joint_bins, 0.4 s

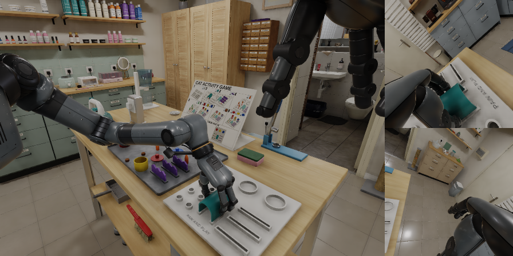R joints 89 67 -54 84 -103 85 -144, 650 -169 1263, 0 -1 -100, 100 0 0, 96, tips 17 -13 122, 29 106 123, 6 107 125, -18 107 121. L joints 29 33 -32 103 48 -69 -12, 608 92 907, 5 5 -100, -57 82 1, 46, tips 17 -16 124, 26 -79 125, 6 -79 125, -14 -42 56. Torso joints 700. Camera 493 -353 1319, 11 92 -38, 99 -12 -1

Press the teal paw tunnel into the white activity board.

128 128 128 128 128 128 128 255 128 128 128 128 128 128 128 128 128 128 128 128 130 127 132 120 141 126 124 82 128 128 128 128 128 128 128 128 128 128 128 128 128
